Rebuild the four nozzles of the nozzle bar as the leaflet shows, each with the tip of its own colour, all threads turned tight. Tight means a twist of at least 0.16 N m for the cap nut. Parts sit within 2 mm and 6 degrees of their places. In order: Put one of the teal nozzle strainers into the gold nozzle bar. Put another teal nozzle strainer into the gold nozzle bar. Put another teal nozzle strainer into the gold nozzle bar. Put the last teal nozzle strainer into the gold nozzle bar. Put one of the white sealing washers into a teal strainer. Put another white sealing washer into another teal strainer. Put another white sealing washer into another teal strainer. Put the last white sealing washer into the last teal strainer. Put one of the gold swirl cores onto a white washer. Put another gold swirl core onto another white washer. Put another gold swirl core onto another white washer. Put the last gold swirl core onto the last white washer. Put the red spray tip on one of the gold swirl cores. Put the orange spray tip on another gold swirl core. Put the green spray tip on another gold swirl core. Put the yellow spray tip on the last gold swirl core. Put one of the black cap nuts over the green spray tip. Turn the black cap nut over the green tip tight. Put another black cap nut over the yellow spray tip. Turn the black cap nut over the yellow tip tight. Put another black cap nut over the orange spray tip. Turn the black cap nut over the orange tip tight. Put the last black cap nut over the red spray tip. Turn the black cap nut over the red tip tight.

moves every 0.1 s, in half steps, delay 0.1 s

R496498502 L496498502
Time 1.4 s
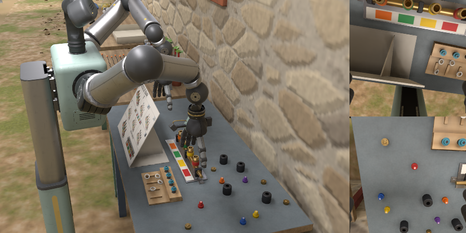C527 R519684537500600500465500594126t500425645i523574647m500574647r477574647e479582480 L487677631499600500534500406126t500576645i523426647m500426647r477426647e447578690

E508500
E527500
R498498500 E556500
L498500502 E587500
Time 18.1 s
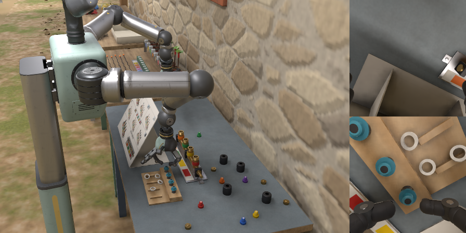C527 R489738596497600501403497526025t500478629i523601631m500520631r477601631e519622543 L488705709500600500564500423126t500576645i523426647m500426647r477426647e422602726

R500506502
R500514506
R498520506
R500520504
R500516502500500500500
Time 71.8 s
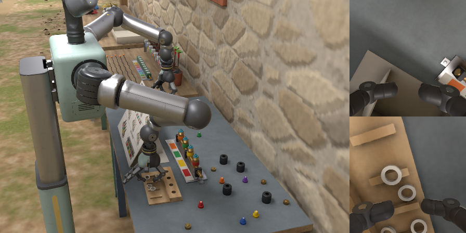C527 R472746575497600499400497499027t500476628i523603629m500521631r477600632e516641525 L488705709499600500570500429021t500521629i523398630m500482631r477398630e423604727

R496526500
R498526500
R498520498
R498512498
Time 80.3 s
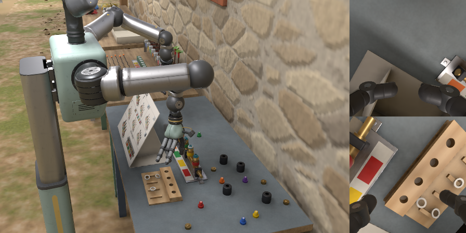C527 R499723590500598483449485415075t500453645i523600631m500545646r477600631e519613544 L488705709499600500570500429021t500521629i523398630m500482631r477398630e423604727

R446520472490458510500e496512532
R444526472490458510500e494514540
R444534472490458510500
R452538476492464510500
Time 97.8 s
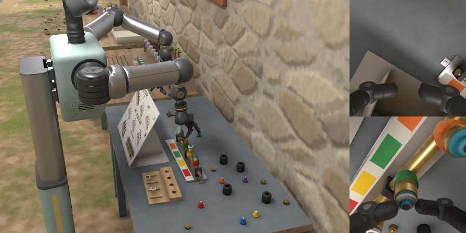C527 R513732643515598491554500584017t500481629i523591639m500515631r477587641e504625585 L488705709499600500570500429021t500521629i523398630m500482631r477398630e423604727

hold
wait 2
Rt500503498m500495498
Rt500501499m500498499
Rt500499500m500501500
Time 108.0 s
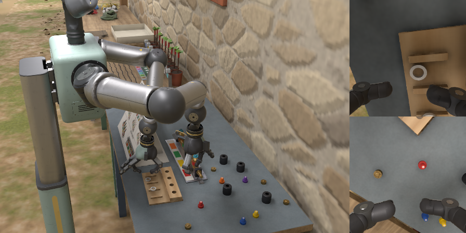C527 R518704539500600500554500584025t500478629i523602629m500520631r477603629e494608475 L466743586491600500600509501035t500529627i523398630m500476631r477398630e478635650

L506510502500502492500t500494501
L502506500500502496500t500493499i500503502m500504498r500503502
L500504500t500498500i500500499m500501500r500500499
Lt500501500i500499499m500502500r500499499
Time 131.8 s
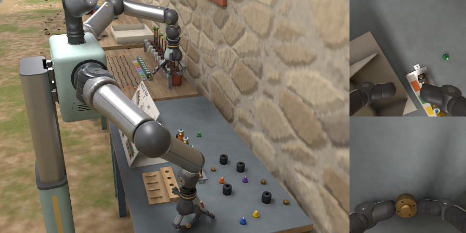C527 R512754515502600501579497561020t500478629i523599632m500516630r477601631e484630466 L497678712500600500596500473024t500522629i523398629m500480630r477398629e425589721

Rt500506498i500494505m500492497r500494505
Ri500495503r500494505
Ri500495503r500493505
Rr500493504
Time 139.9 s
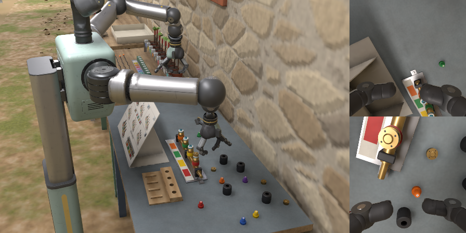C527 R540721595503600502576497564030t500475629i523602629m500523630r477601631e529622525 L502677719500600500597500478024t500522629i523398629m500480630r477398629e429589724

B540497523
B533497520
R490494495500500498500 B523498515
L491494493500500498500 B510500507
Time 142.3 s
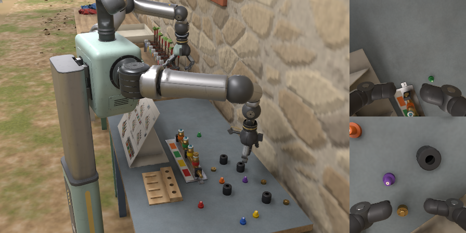C527 R580730594501600503536497593033t500474629i523602629m500525631r477601631e551622534 L509677732500600499599500485024t500522629i523398629m500480630r477398629e436589732

R551536462500466500500e504516517
R551540464500468500500
R546544467500472500500
R533544474502478498500
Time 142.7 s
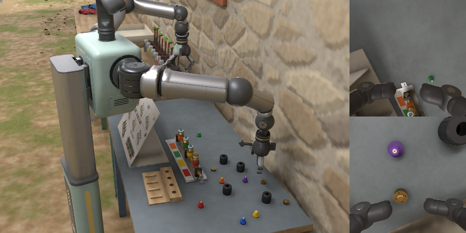C527 R592739586500600502512498599033t500474629i523602629m500525631r477601631e551625536 L509677732500600499599500485024t500522629i523398629m500480630r477398629e436589732

R522540483502484498500
R511526489500492498500
R502514496500496498500
R498506500
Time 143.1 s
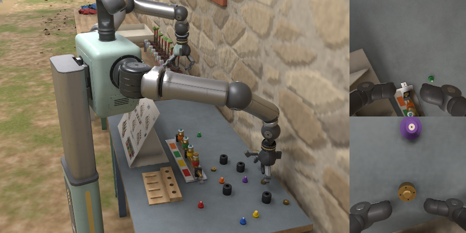C527 R597747583500600503502497600033t500474629i523602629m500525631r477601631e551631539 L509678732500600499599500485024t500522629i523398629m500480630r477398629e436589732

hold
R496498500500500500500
hold
R498498500
hold
R498504500
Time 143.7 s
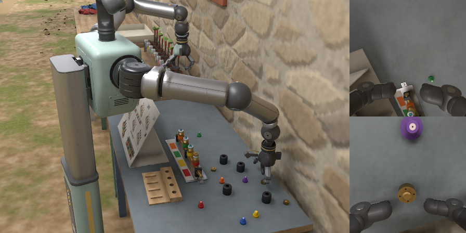C527 R597747583500600503501497600033t500474629i523602629m500525631r477601631e551631539 L509678732500600499599500485024t500522629i523398629m500480630r477398629e436589732

R498512500
R498520500
R500524500
R498522500
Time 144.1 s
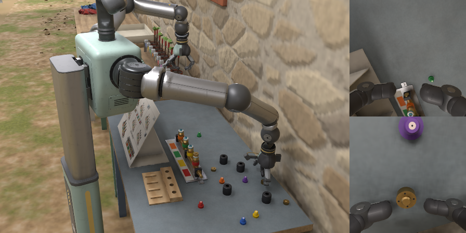C527 R597751583500600503501497600033t500474629i523602629m500525631r477601631e551633541 L509678732500600499599500485024t500522629i523398629m500480630r477398629e436589732

R498514498
R498506500
hold
hold
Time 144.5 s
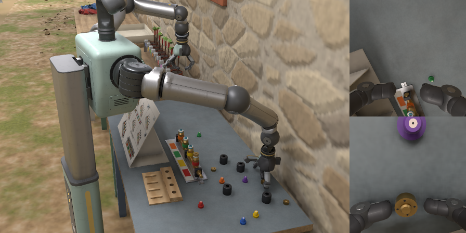C527 R597754584500600503501497600033t500474629i523602629m500525631r477601631e551636542 L509678732500600499599500485024t500522629i523398629m500480630r477398629e436589732

Rt500502500m500498500r500502498
R498498498t500505500m500495500
hold
Rm500495500
Rt500503500m500495500
Rm500495500
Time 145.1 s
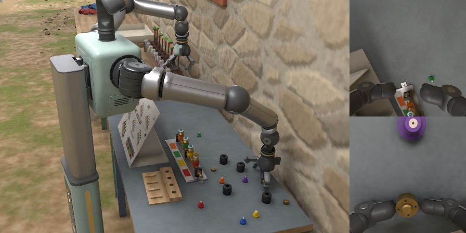C527 R597754583500600503501497600024t500478629i523602629m500520630r477600632e551636542 L509678732500600499599500485024t500522629i523398629m500480630r477398629e436589732

Rt500503500m500495500
Rt500499499m500498499
Rt500501498i500497503m500496497r500500499
Rt500503497i500494505m500493495r500497503
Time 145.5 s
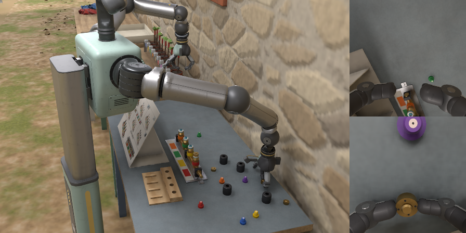C527 R597754583500600503501497600021t500479629i523602629m500517631r477600632e551636542 L509678732500600499599500485024t500522629i523398629m500480630r477398629e436589732

Ri500494505m500493496r500494505
Rt500505498i500494505m500493497r500494505
Ri500494505m500493498r500494504
Ri500493505r500495504
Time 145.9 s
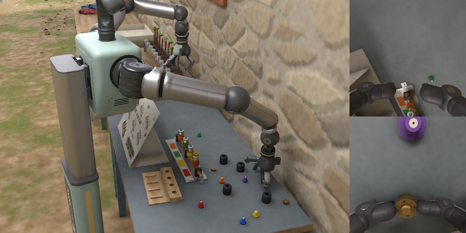C527 R597754583500600503501497600019t500479628i523597634m500516629r477595636e551636542 L509678732500600499599500485024t500522629i523398629m500480630r477398629e436589732

Rt500505499i500493505r500495503
R496498498i500493504m500492497r500494504
R496488498i500493504
R494476501498498500500t500505498i500493504r500494504
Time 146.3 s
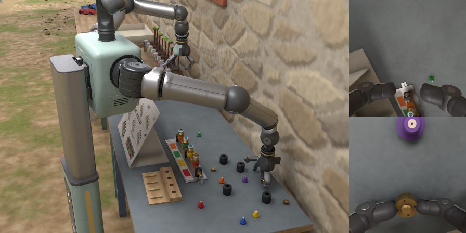C527 R597754584500600504501496600019t500480628i523591638m500516630r477591638e551636542 L509678732500600499599500485024t500522629i523398629m500480630r477398629e436589732

R481462520498492500500i500493504r500495503
R465448536498488500500i500493504e507464509
R451442552498482500500e506460515
R440442565500476500500e507464521
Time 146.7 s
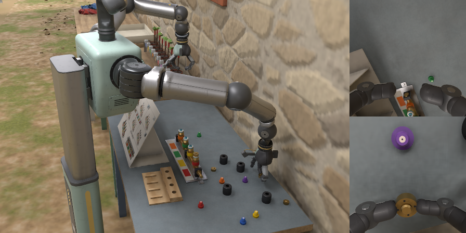C527 R593746588500600503496497600019t500480629i523583643m500516630r477585642e551630541 L509678732500600499599500485024t500522629i523398629m500480630r477398629e436589732

R435448571500472502500r500498501
R433452570498470502500
R429454572500468500500
R427456572500468500500
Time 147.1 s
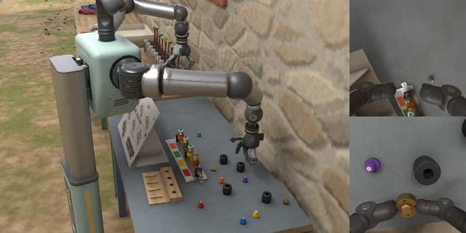C527 R580735603499600502476498597019t500480629i523580645m500516630r477584643e552622545 L509678732500600499599500485024t500522629i523398629m500480630r477398629e436589732

R423462567500466502500e500474550
R419466565500464502500
R414472558500464500500
R410476555500466500500
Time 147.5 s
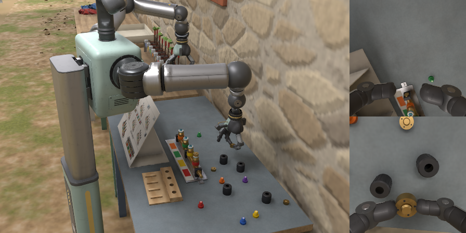C527 R563726619499600502452498587019t500480629i523580645m500516630r477583643e552617554 L509677732500600499599500485024t500522629i523398629m500480630r477398629e436589732

R407482551500466502500
R406488547500468502500e488492561
R402494540500470502500e486492563
R399496538500470502500
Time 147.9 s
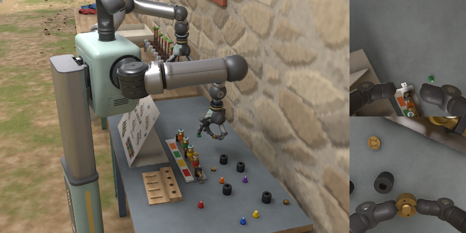C527 R543723631498600501431498572019t500480629i523580645m500516630r477583643e550614566 L509678732500600499599500485024t500522629i523398629m500480630r477398629e436589732

R399502536500472500500
R403506534502476500500
R422508529502484502500
R441512519500488502500
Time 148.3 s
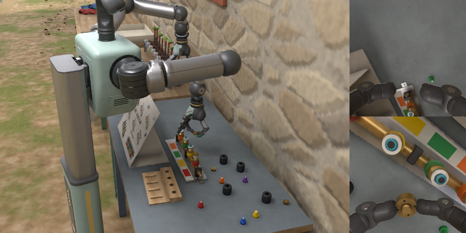C527 R521723640498600501417498556019t500480629i523580645m500516630r477583643e547615579 L508678732500600499599500485024t500522629i523398629m500480630r477398629e436589732

R465512510
R483510504502498500500
hold
hold
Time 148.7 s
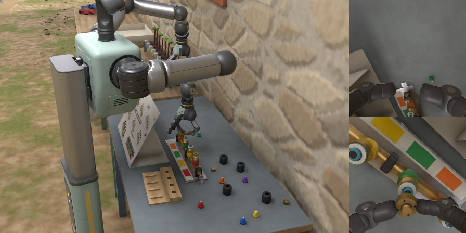C527 R512726643497600501414497552019t500480629i523580645m500516630r477583643e544618586 L509678732500600499599500485024t500522629i523398629m500480630r477398629e436589732

hold
hold
R498506498
R498516500498500498500
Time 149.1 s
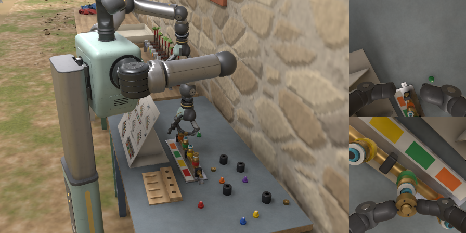C527 R512726643497600501414497551019t500480629i523580645m500516630r477583643e544618585 L509678732500600499599500485024t500522629i523398629m500480630r477398629e436589732

R498520498
R498516498
R498512498
R499508496
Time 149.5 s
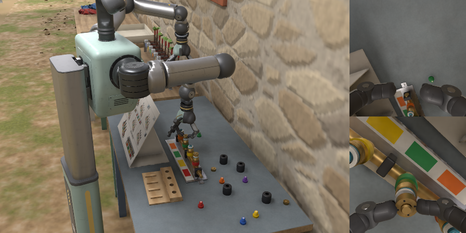C527 R512730644498600500414498551019t500480629i523580645m500516630r477583643e544621587 L509678732500600499599500485024t500522629i523398629m500480630r477398629e436589732

hold
hold
R500500498
hold
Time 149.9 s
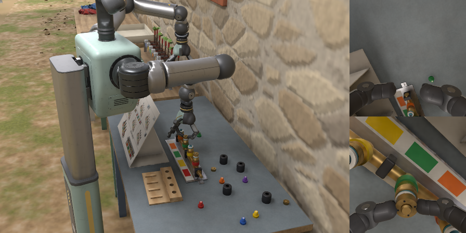C527 R512731643498600500414498551019t500480628i523580645m500516630r477583643e544622587 L508678732500600499599500485024t500522629i523398629m500480630r477398629e436589732

Rt500504498m500494497r500499500
Rt500501499m500498499
Rt500499500m500500501r500501500
Rm500501500r500501500
Rt500499500
Rt500499500m500501499
Rt500496500m500503500
Rt500494501m500505500
Rt500495500m500504500
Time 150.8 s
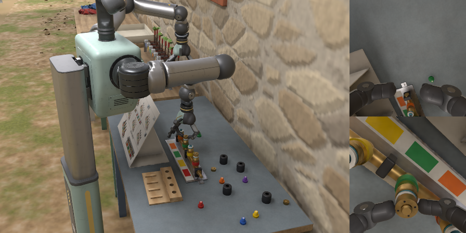C527 R512731643498600500414498552023t500478628i523580645m500518630r477583643e544622587 L509678732500600499599500485024t500522629i523398629m500480630r477398629e436589732

Rt500499500i500511494m500503500r500509494
Rt500501500i500514492r500514491
Ri500514492r500514490
R498496498i500510493r500510492
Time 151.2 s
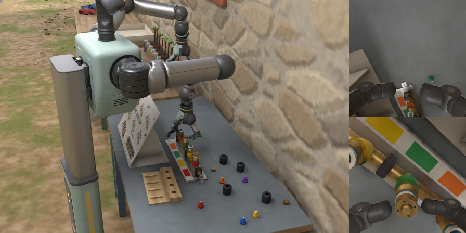C527 R512731643498600500414498552031t500474628i523587641m500522630r477589640e544622587 L509678732500600499599500485024t500522629i523398629m500480630r477398629e436589732

R498488498i500506495r500508494
R500478496t500499500i500504496m500502500r500506495
R507468493i500504497e503474492
R517462490500502500500
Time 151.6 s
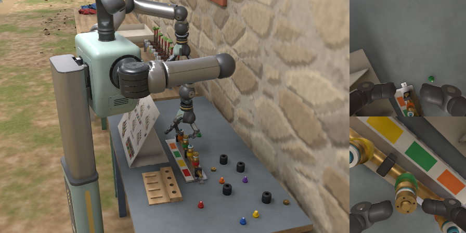C527 R512729643498600500414498551030t500475629i523595636m500523631r477601631e544620587 L509678732500600499599500485024t500522629i523398629m500480630r477398629e436589732

R539466481500504498500
R562476471500508498500i500504497
R577486463502510498500i500504496
R588494458502510496500i500504496
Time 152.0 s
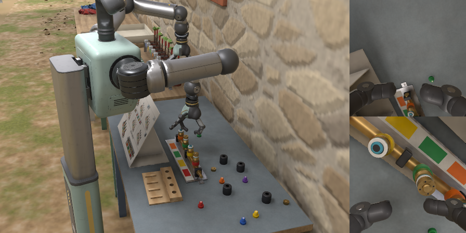C527 R520722640499600500416499554033t500474629i523598633m500524631r477602630e546614580 L508678732500600499599500485024t500522629i523398629m500480630r477398629e436589732

R587500452503512494500
R583504448503514494500e513494441
R580508441502516496500e512496437
R579512435502516496500e510502433
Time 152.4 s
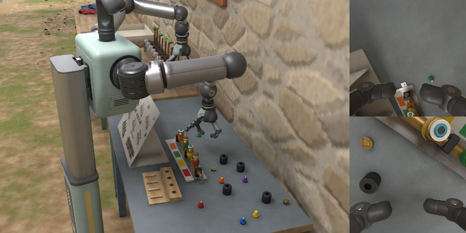C527 R540722630502600502421500562033t500474628i523602629m500524631r477602630e550613566 L509678732500600499599500485024t500522629i523398629m500480630r477398629e436589732

R575514429503516494500
R572516426503516492500
R570518424505516495500
R570518424505518495500
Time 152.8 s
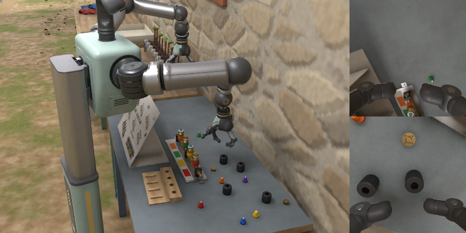C527 R557726615506600504430502571033t500474628i523602629m500524631r477602630e552614550 L509678732500600499599500485024t500522629i523398629m500480630r477398629e436589732

R566520424505518495500
R564522423505518495500e492526433
R564520423505518495500e489526430
R562520421505518495500e487520440
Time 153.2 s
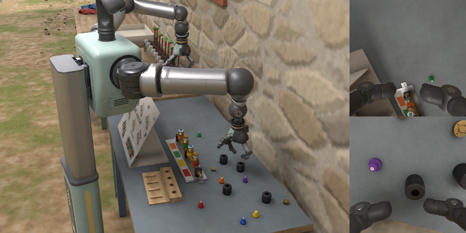C527 R572730599510599506440501580033t500474628i523602629m500524631r477602630e551618533 L509677732500600499599500485024t500522629i523398629m500480630r477398629e436589732

R564520421505516495500e488514450
R564518423505516495500e487514458
R564520423505516495500e485524458 Le506502499
R564520425507514495500e485532460
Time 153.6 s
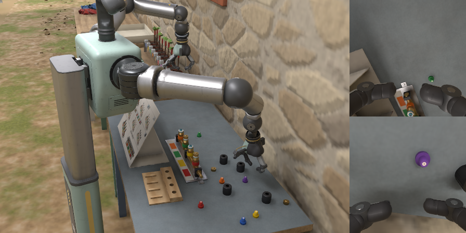C527 R587735581515599508451501587033t500474628i523602629m500524631r477602630e547621521 L509678732500600499599500485024t500522629i523398629m500480630r477398629e436589732

R564522423505514495500e487524472
R562522425504514497500
R562524425504512497500
R557526432504510497500
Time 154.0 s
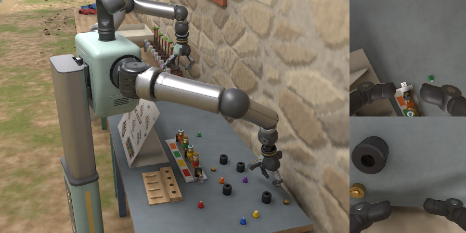C527 R601740564518598509461499592033t500474628i523602629m500524631r477602630e544626514 L509677732500600499599500485024t500522629i523398629m500480630r477398629e436589732

R545522447502508496500
R531520462
R517516478500502498500
R507510491
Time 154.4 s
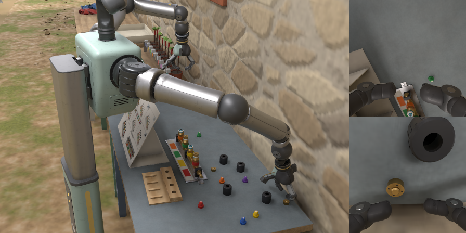C527 R612746551521597510466497594033t500474628i523602629m500524631r477602630e544631513 L509677732500600499599500485024t500522629i523398629m500480630r477398629e436589732

R500504496
hold
hold
hold
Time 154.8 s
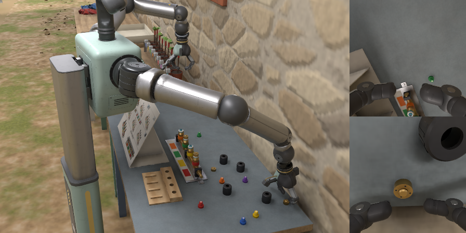C527 R613747550521597510466497594033t500474628i523602629m500524631r477602630e544632514 L509677732500600499599500485024t500522629i523398629m500480630r477398629e436589732

hold
R498496502
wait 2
R496498501
hold
